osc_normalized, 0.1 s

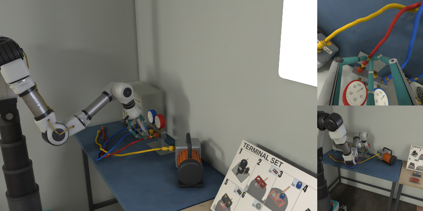R 594 -270 112, 36 5 -93, 6 100 7, 5, tips 0 -17 197, 8 1 201, 2 2 198. Base. Camera -145 -1714 815, 47 82 -31, 86 -51 -4

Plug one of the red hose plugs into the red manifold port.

[0.017, 0.001, 0.006, 0.000, 0.000, 0.000, 0.37, 0.000, 0.000, 0.000, 0.000, 0.000, 0.000, 0.000, 0.000, 0.000, 0.000, 0.000, 0.000]
